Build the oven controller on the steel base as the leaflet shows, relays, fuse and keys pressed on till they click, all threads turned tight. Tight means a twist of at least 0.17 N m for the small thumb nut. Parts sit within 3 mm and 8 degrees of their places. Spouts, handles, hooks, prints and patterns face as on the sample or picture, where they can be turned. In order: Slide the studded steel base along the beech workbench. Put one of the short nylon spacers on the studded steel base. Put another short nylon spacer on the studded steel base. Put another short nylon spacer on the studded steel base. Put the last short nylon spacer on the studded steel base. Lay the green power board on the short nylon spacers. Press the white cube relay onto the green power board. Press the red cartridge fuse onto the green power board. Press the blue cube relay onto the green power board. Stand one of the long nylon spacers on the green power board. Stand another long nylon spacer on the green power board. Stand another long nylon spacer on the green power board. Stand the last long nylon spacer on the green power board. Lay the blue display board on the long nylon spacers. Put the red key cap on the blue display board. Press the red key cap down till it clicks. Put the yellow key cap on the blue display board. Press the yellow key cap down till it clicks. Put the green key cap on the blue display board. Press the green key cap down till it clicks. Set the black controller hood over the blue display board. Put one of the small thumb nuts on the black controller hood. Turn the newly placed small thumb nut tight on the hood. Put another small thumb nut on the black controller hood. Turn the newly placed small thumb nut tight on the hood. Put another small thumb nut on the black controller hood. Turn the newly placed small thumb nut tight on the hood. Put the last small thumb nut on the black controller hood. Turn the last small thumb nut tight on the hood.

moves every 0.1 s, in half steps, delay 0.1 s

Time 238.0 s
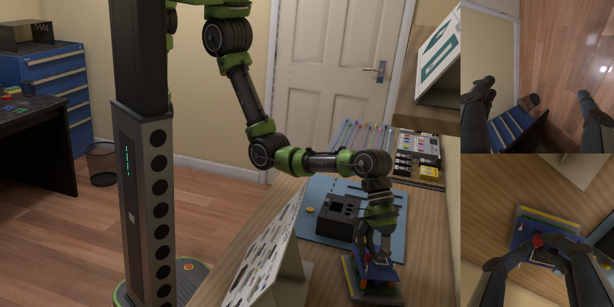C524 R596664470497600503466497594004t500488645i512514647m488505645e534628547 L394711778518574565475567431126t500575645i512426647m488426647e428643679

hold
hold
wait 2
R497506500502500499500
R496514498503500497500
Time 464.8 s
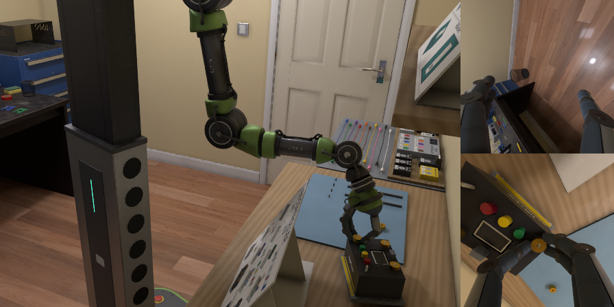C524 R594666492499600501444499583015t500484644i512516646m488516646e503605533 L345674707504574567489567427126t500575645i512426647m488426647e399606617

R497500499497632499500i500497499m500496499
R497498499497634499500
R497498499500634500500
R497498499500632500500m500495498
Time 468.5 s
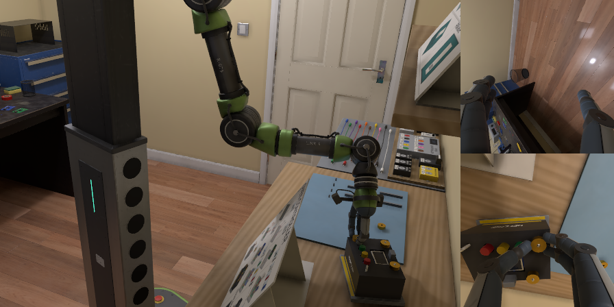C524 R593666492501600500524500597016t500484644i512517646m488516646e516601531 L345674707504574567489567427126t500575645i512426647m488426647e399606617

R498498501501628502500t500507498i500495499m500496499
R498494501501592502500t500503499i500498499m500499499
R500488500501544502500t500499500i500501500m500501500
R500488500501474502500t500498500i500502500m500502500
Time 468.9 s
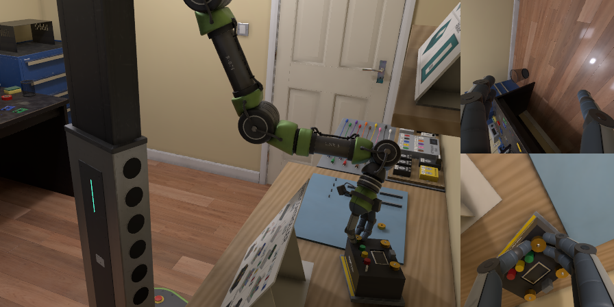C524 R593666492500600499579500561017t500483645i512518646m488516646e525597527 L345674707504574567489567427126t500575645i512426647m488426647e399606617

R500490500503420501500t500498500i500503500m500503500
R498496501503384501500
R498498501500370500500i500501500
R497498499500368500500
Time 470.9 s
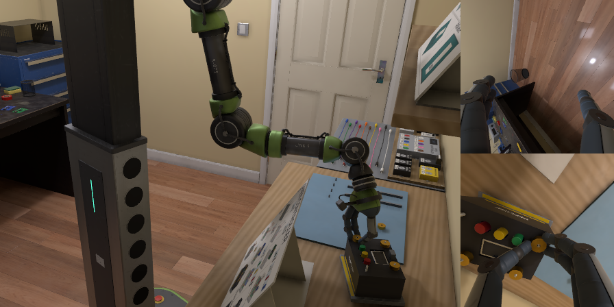C524 R594666492500600501478499598014t500484644i512516646m488515646e509603532 L345674707504574567489567427126t500575645i512426647m488426647e399606617

R497500499498634501500
R498500501498632501500
R498498501498632501500t500508497
R498494501501604502500t500504498i500497499m500497499
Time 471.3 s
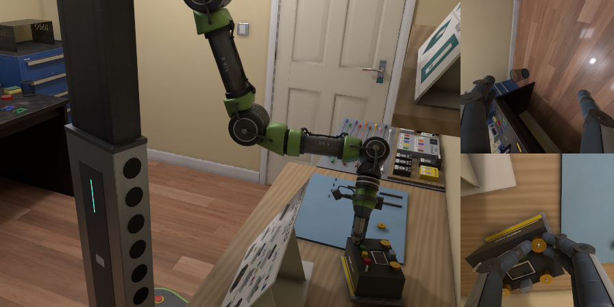C524 R593666492501600500555500584014t500484645i512516646m488515646e522599529 L345674707504574567489567427126t500575645i512426647m488426647e399606617

R498490501501560502500t500499500i500501500m500501500
R500488500503494501500t500499500i500502500m500502500
R500490500502434499500t500498500i500503500m500503500
R500494500502392499500t500498500i500503500m500504500
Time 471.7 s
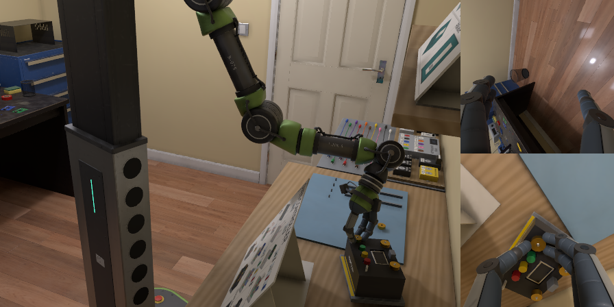C524 R593665492500600500576500565018t500481645i512518646m488516646e524598528 L346673707504574567489567427126t500575645i512426647m488426647e399606617

R498496501500374500500m500503500
R500498500500368500500t500499500
R499500498500368500500
R499500498499368498500t500498500i500501500m500501500
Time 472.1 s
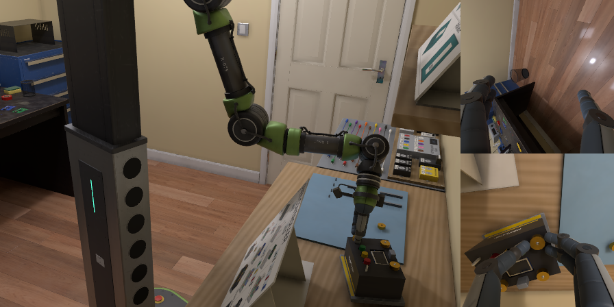C524 R594665492499600501512499599023t500480645i512520646m488520646e512603532 L345674707504574567489567427126t500575645i512426647m488426647e399606617

R497500499499368498500m500502500
R497498499499370498500i500501500
R499498498499372498500t500498501m500501501
R501502497499396498500t500504501i500496501m500497501
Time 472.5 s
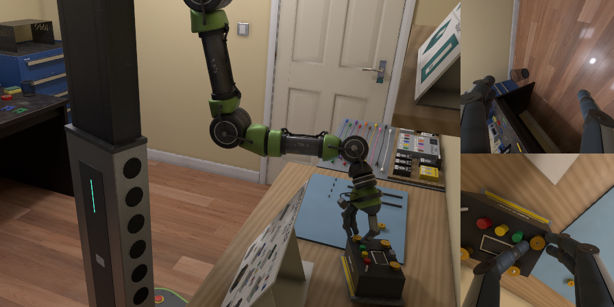C524 R594665493499600500438499579026t500478645i512521646m488521646e501605534 L345674707504574567489567427126t500575645i512426647m488426647e399606617

R501508497499438498500
R501510497t500505500i500496500m500495500
R499508498t500502499i500499499m500499499
R499504498500522500500t500504498i500496498m500497499
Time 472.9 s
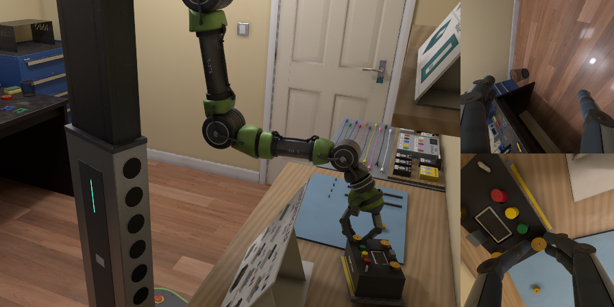C524 R594666492499600500414500551019t500482646i512518647m488518647e499605534 L345674707504574567489567427126t500575645i512426647m488426647e399606617

R497502499500560500500t500505498i500495499m500496499
R497500499500598500500t500505498i500495499m500496499
R497500497500620500500t500506498i500495499m500495499
R497500497497628499500t500508497m500495498
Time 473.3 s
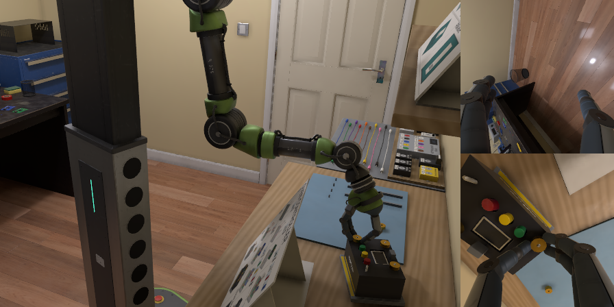C524 R594666492499600501438499579017t500483645i512517646m488517646e503605533 L345674707504574567489567427126t500575645i512426647m488426647e399606617

R497500497498632501500t500509497i500495498
R497498499498632501500i500494498m500494498
R496500499498634501500
R498498501498634501500
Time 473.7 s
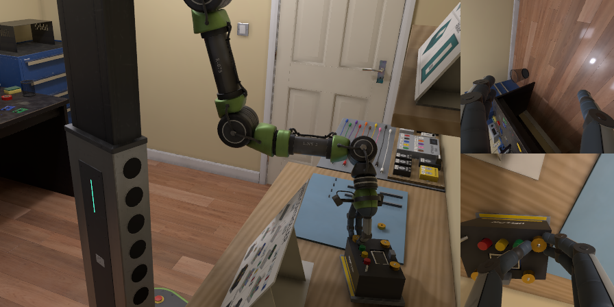C524 R593666492500600500512500599015t500484645i512516646m488516646e514602531 L345674707504574567489567427126t500575645i512426647m488426647e399606617

R498498501500634500500t500509497
R498498501500616500500
R498498501501574502500
R498498501501534502500
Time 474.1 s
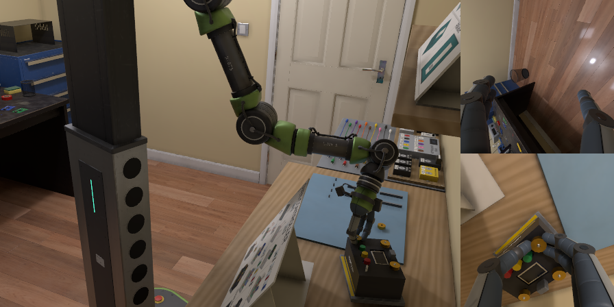C524 R593666492500600499576500565015t500484645i512516646m488516646e525597527 L345674707504574567489567427126t500575645i512426647m488426647e399606617

R500498500t500507497m500496498
Rt500508497
Rt500506498i500497499m500498499
R500496500t500503499i500498500
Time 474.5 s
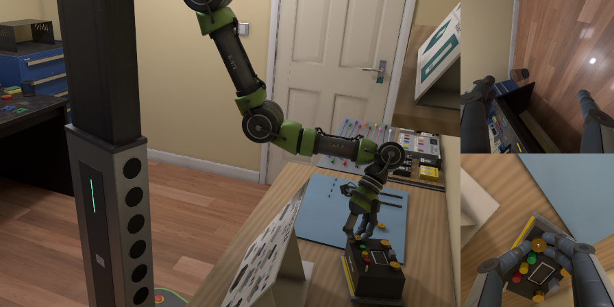C524 R593666492499600500581501558015t500483645i512516646m488516645e526597527 L345674707504574567489567427126t500575645i512426647m488426647e399606617

R500492500t500501500i500499500m500499500
R500488500499482498500t500499500i500501500m500501500
R500490500501440497500t500498500i500502500m500502500
R500492500502400499500t500497499i500503499m500504500
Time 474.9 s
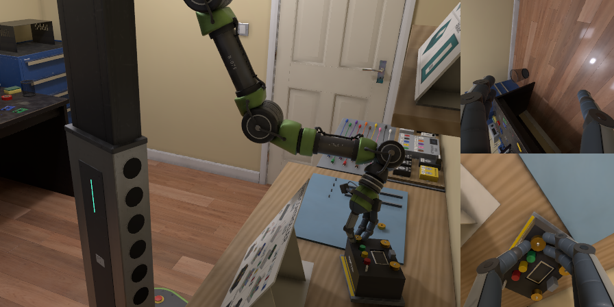C524 R593665492500600500574500567020t500481645i512518646m488517646e524598528 L346674707504574567489567427126t500575645i512426647m488426647e399606617

R500496500500376500500m500503500
R497498499498370501500i500502500
R497500499498368501500t500499500i500502500m500501500
R497500499500368500500t500499501i500502501m500502501
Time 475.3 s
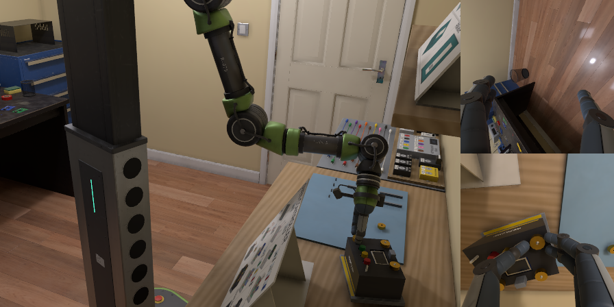C524 R594665492499600500508500600024t500479644i512520646m488520646e512602532 L345674707504574567489567427126t500575645i512426647m488426647e399606617

R499500498500368500500t500499501
R499500498499370498500t500499501
R499500498499372498500
R499500498499386498500t500504500i500495500m500495500
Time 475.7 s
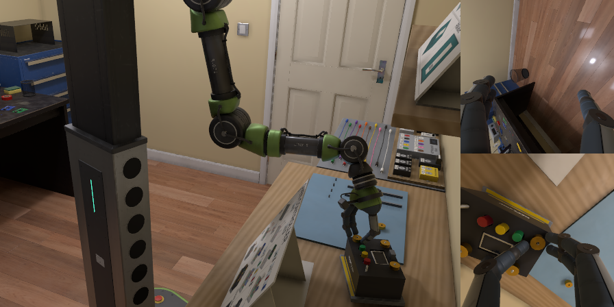C524 R594665493499600500435499576026t500478646i512521647m488521647e502605534 L345674707504574567489567427126t500575645i512426647m488426647e399606617

R501504497499424498500t500505500
R501508497t500505500i500495500m500495500
R499508498t500501500i500499500m500499500
R499506498500512500500t500503499i500497499m500498499
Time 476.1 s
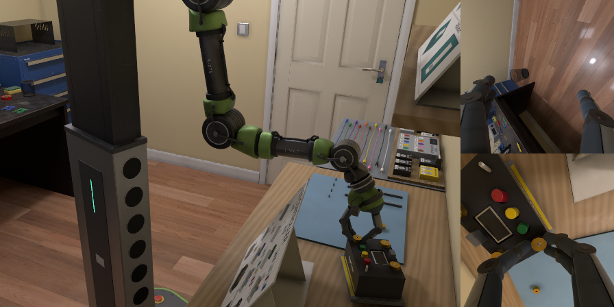C524 R594666492500600499414500551018t500482646i512518647m488517647e499605534 L345674707504574567489567427126t500575645i512426647m488426647e399606617

R497504499502550499500t500506497i500494498m500495498
R497502499500588500500m500496498
R497500499500614500500t500506497m500496498
R499500496498626501500t500507497i500495498m500496498
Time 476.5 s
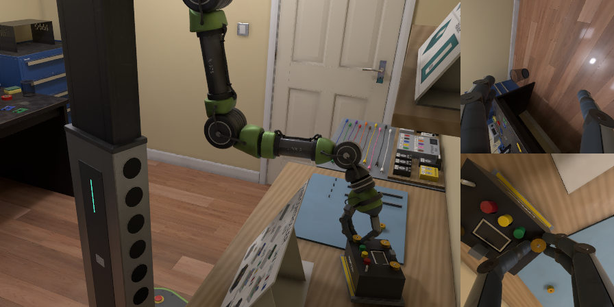C524 R594666492499600501441499581016t500483644i512517646m488516645e502605534 L345674707504574567489567427126t500575645i512426647m488426647e399606617

R497500497497632499500t500508497i500494498m500495499
R497500499497634499500
R497498499498634501500
R497498499500632500500
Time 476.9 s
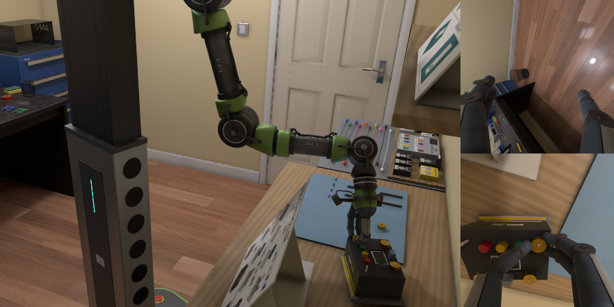C524 R593666492500600500516500599015t500483644i512516646m488515646e513602532 L345674707504574567489567427126t500575645i512426647m488426647e399606617

R498498501501632502500
R498498501500624500500t500506498i500495499m500496499
R498494501501588502500t500502500i500498500m500499500
R500488500501538502500t500499500i500501500m500501500
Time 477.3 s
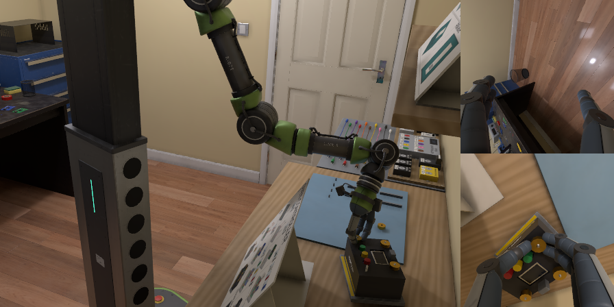C524 R593666492500600499577500563016t500483644i512517646m488516646e524598528 L345674707504574567489567427126t500575645i512426647m488426647e399606617

R502488499501470502500t500498500i500502500m500502500
R502492499502416499500t500497500i500503500m500503500
R498496501502380499500m500503500
R497498499500370500500
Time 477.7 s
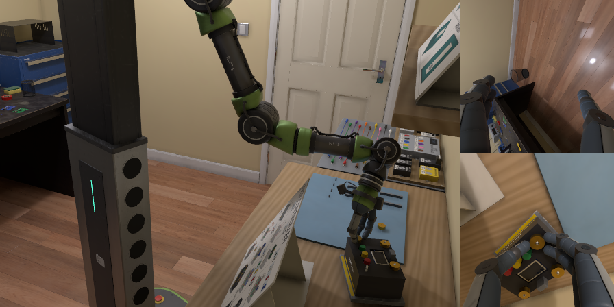C524 R594665492500600501552499586022t500479645i512520646m488518646e520600530 L346674707504574567489567427126t500575645i512426647m488426647e399606617

R497498499498368501500
R497500499500368500500m500502500
R499500498499368498500t500499500i500501500
R499500498499368498500i500502500m500502500
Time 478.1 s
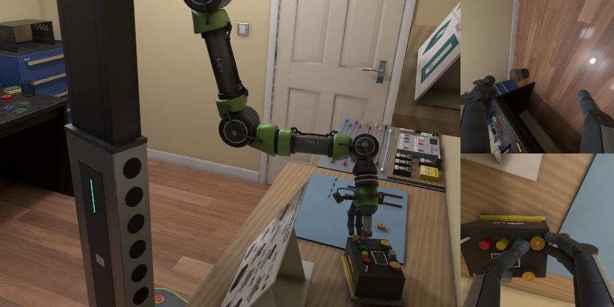C524 R594665492499600501475499597024t500479645i512520647m488520646e507604533 L345674707504574567489567427126t500575645i512426647m488426647e399606617

R500498500499370498500t500498500
R499498498499376498500t500502501i500497500m500498501
R501502497499412498500t500503501i500495500m500496501
R501510496499454498500t500504500
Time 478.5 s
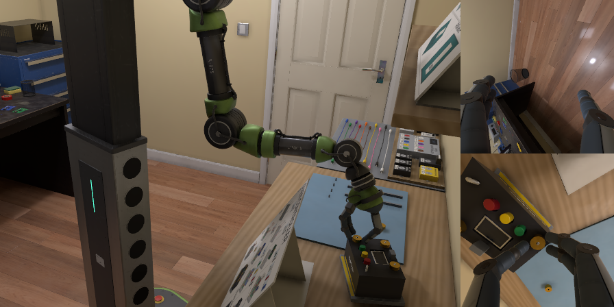C524 R594665492499600500417500556022t500480646i512519647m488520647e499605534 L345674707504574567489567427126t500575645i512426647m488426647e399606617

Ri500498500m500498500
R499508498500504500500t500504499i500497499m500497499
R497502499500538500500t500506498i500495498m500494498
R497502499500576500500t500510496i500492497m500491497
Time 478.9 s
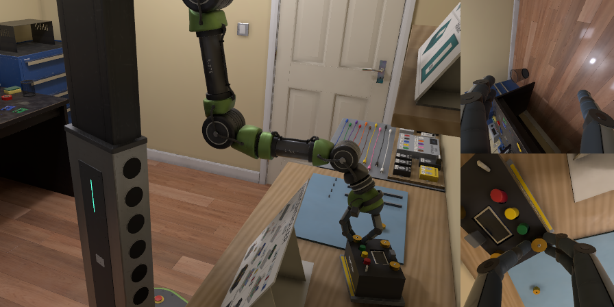C524 R594666492499600500417500556017t500483645i512517646m488517647e499605534 L345674707504574567489567427126t500575645i512426647m488426647e399606617

R497500499500608500500t500507498i500495499m500494498
R499500498500624500500
R497500499497630499500t500507498i500495499
R497500499497632499500t500509497i500494498m500494498
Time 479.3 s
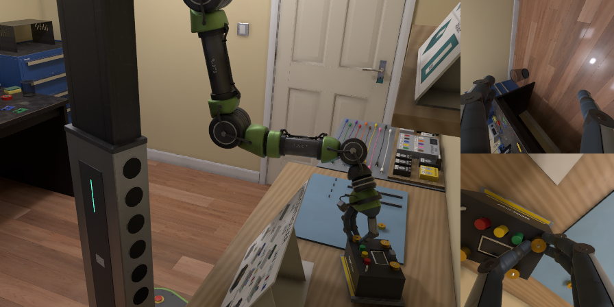C524 R594666492500600501471499596015t500484645i512516646m488515646e506604533 L345674707504574567489567427126t500575645i512426647m488426647e399606617

R497500499498634501500i500493498
R497500499501634502500
R498498501501634502500m500494498
R498498501501632502500t500508497i500494498
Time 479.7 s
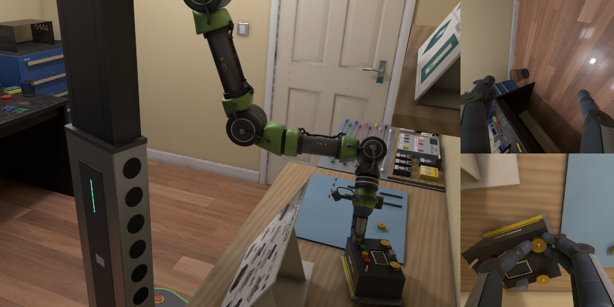C524 R593666492501600500548500588014t500484645i512516646m488515646e519600530 L345674707504574567489567427126t500575645i512426647m488426647e399606617

R498494501501600502500t500504498i500497499m500498499
R500488500t500499500i500501500m500501500
R500488500501488502500t500498500i500502500m500502500
R502490499502432499500t500497500i500503500m500503500
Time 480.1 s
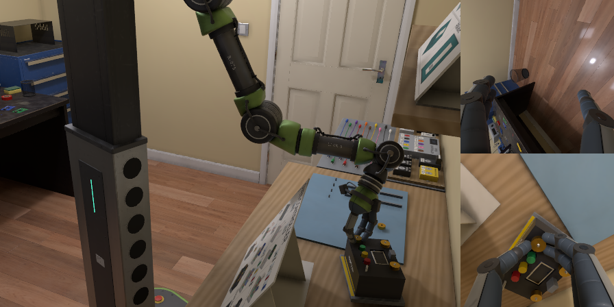C524 R593665492500600500578500562018t500482645i512517646m488516646e525597527 L346674707504574567489567427126t500575645i512426647m488426647e399606617

R498496501500392500500t500497500i500504500m500505500
R498498501500374500500i500503500
R498498501500370500500m500502500
R499498498500370500500t500499500i500501500m500501500
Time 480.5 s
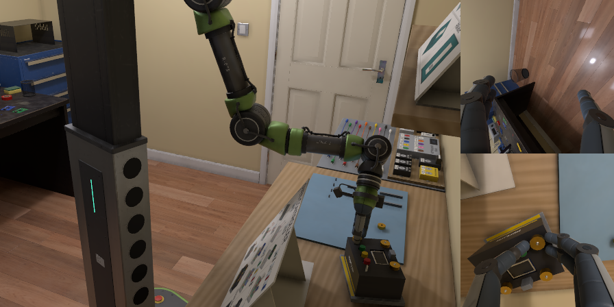C524 R594665492500600500521500598025t500479645i512520646m488521646e515602531 L345674707504574567489567427126t500575645i512426647m488426647e399606617

R499498498500370500500t500499500i500501500m500501500
R499500498499372498500t500501500i500499500m500499500
R499504498499402498500t500504500i500496500m500496500
R499510496499444498500
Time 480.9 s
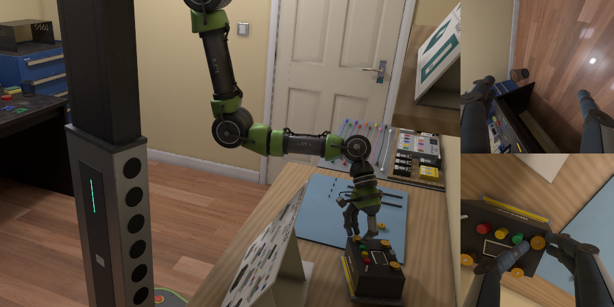C524 R594665492499600500450499586023t500480645i512520646m488520646e503605533 L345674707504574567489567427126t500575645i512426647m488426647e399606617

Rt500504500i500496500m500496500
R499506498499498498500t500499500i500499500m500501500
R499502498500532500500t500502499i500498499m500499499
R497502499500572500500t500504498i500496499m500497499
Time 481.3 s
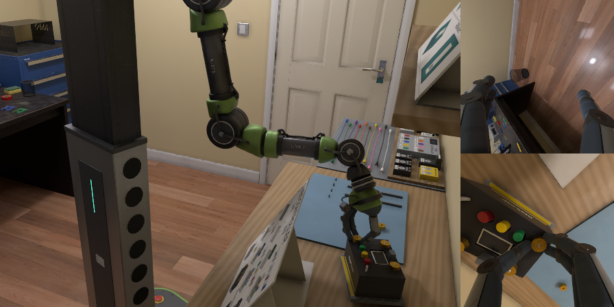C524 R594666492500600500445500584018t500482645i512517646m488518646e502605534 L345674707504574567489567427126t500575645i512426647m488426647e399606617

R497500499500606500500t500503499i500498499m500498499
R497500499500622500500t500503499i500498499m500497499
R497500499498626501500t500504499i500497499
R497500499498628501500t500505499i500496499m500497500
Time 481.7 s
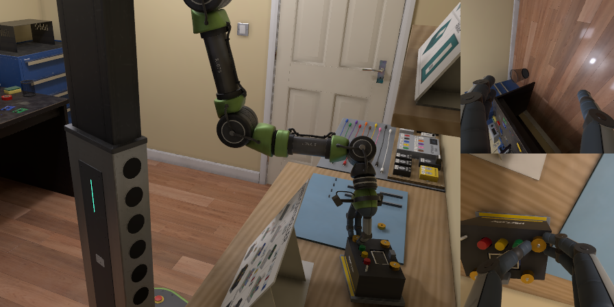C524 R593666492500600500509500600016t500483644i512517646m488516645e512603532 L345674707504574567489567427126t500575645i512426647m488426647e399606617

R498498501498626501500t500506498i500495499m500496499
R498498501500626500500t500507497i500495498m500495498
R498498501501596502500t500508497i500494498
R499498498501556502500
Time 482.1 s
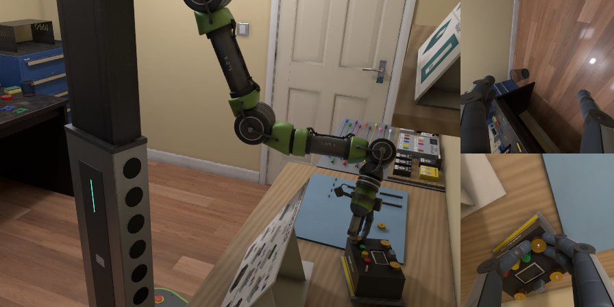C524 R593666492500600499572500569016t500483644i512516646m488516645e523598528 L345674707504574567489567427126t500575645i512426647m488426647e399606617

hold
hold
hold
R500492500t500505498i500496499m500497499
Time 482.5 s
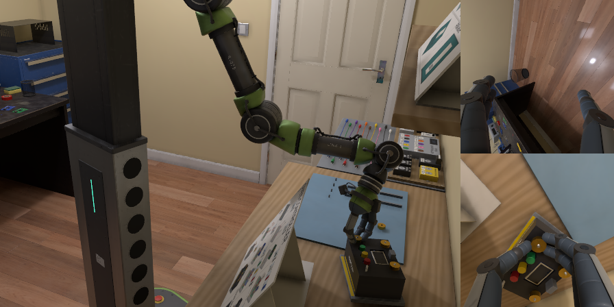C524 R593666492500600499578501563016t500483644i512516646m488516645e525597527 L345674707504574567489567427126t500575645i512426647m488426647e399606617

R500488500502492499500t500501500i500499500m500499500
R502488499502458499500t500499500i500501500m500501500
R502490499500420500500t500498500i500502500m500503500
R498496501500392500500t500498499i500502499
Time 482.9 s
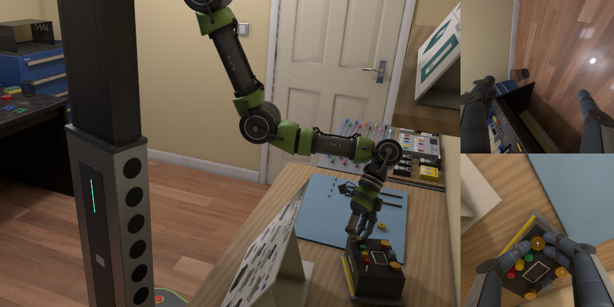C524 R594665492500600500564500577019t500481645i512518646m488517645e522599529 L346673707504574567489567427126t500575645i512426647m488426647e399606617

R496498501500382500500
R496498499500378500500t500499500
R497500499500378500500i500501500
R499500498499378498500t500499501i500502501m500501501
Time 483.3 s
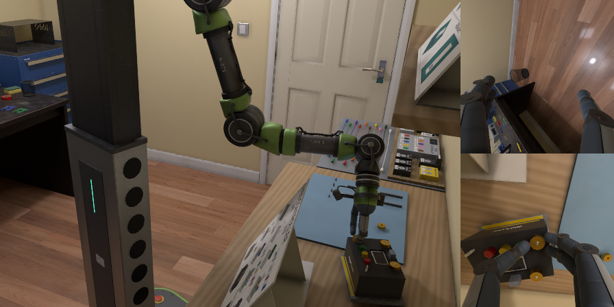C524 R594665492499600501497499600023t500480644i512519645m488519646e511603532 L345674707504574567489567427126t500575645i512426647m488426647e399606617

R499500498499380498500t500498501m500502501
R499498498499380498500i500502501
R499500498499386498500t500503500i500497500m500497500
R501506497499420498500t500504500i500496500m500496500
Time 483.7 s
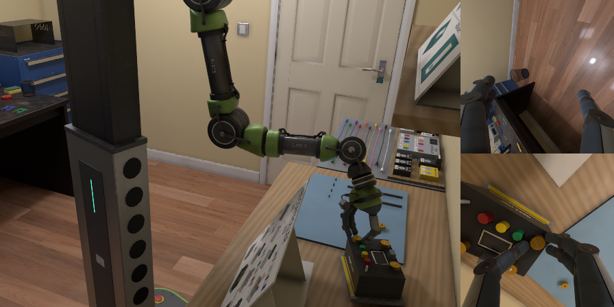C524 R594665493499600500432499573025t500479645i512521646m488520646e501605534 L345674707504574567489567427126t500575645i512426647m488426647e399606617

R501512497499458498500t500504500i500495500m500496500
Rt500504500i500496500m500496500
R499506498t500504500i500501500m500496500
Rt500504499i500496499m500497499
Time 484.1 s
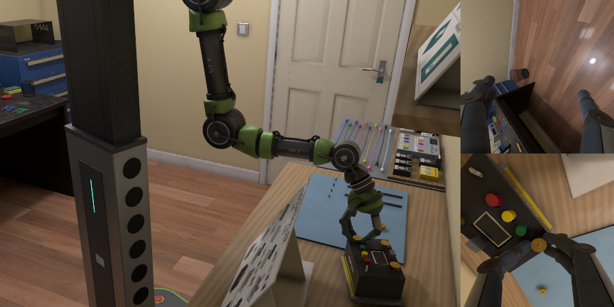C524 R594666492500600500420500559017t500484645i512518647m488516647e500605534 L345674707504574567489567427126t500575645i512426647m488426647e399606617

R499502498500508500500t500515493i500486495m500488495
R499502498500538500500t500524487i500478491m500480491
R499500498500572500500t500519490i500483493m500484493
R497500499500596500500t500519490i500483493m500483493
R497500499500606500500t500522489i500481492m500481492
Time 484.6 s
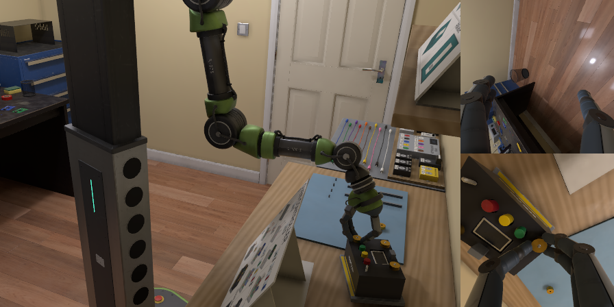C524 R594666492500600500437499578013t500485644i512516646m488515646e502605533 L345674707504574567489567427126t500575645i512426647m488426647e399606617

R497500499498610501500t500525487i500479491m500479491
R497500499498610501500t500526486i500478490m500478490
R497498499498610501500
R497498499498604501500
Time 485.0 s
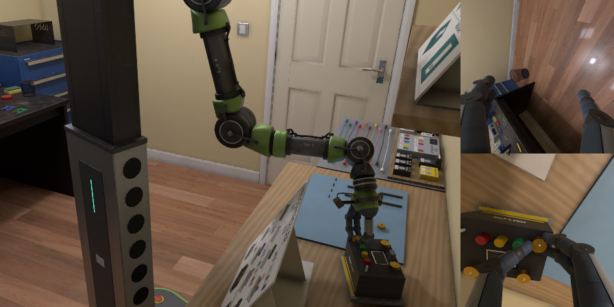C524 R593666492500600500495500600012t500485644i512515646m488515646e511603532 L345674707504574567489567427126t500575645i512426647m488426647e399606617

R497498499498576501500
hold
hold
hold
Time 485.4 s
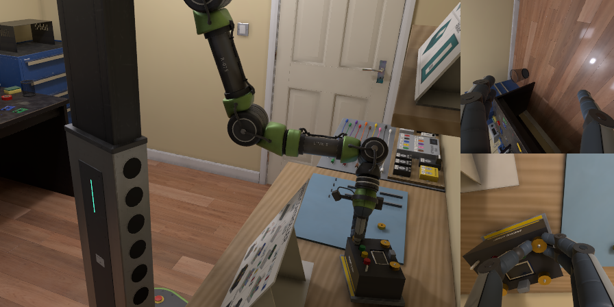C524 R593666492500600500534500594012t500485644i512515646m488515646e517601531 L345674707504574567489567427126t500575645i512426647m488426647e399606617

hold
R500498500500528500500
R500498500500548500500
R500498500500548500500
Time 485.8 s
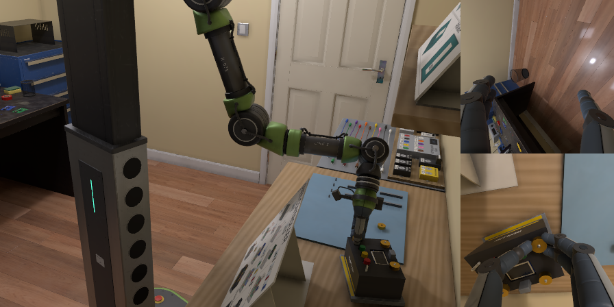C524 R593666492500600500541500591012t500485644i512515646m488515646e519600530 L345674707504574567489567427126t500575645i512426647m488426647e399606617

hold
hold
hold
hold
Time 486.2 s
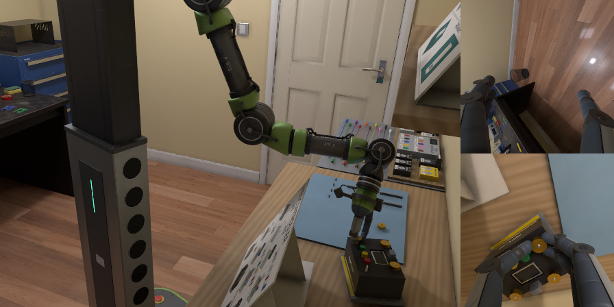C524 R593666492500600500555500584012t500485644i512515646m488515646e521599529 L345674707504574567489567427126t500575645i512426647m488426647e399606617

R499498498500520500500
R499498498500534500500
R499498498500534500500
Rt500520490i500484493m500483493
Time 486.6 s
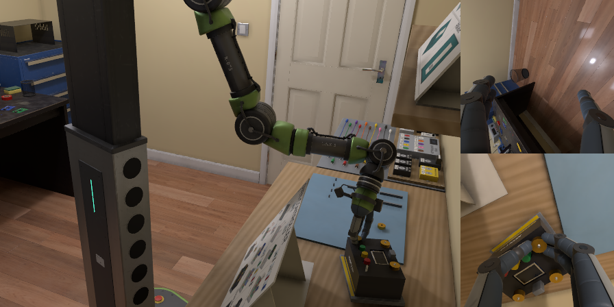C524 R593666492500600500563500577013t500485644i512515646m488515646e523599528 L345674707504574567489567427126t500575645i512426647m488426647e399606617

R500498500497504499500t500507497i500494498m500494498
R502498499497494499500t500499500i500501500m500501500
R502496499500492500500t500498500i500502500m500502500
R502494499500494500500t500498500i500503500m500503500
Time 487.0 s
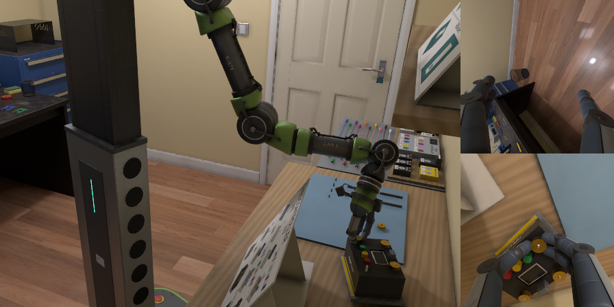C524 R593666492500600499565501576016t500483644i512516646m488516646e522599529 L345674707504574567489567427126t500575645i512426647m488426647e399606617

R500482500501498497500t500498500i500503500m500503500
R501470502498500494500t500497500i500504500m500505500
R504456507500508492500t500494500i500505500m500505500
R512452511498520488500m500505500
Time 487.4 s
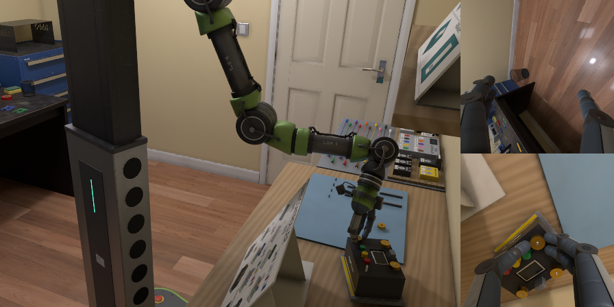C524 R594663492502600499564499577024t500479644i512520646m488520646e521599529 L346674707504574567489567427126t500575645i512426647m488426647e399606617

R528464516500536485500t500497501
R547484517501552483500t500499501
R573508519504566480500t500499501
R588524519508578479500
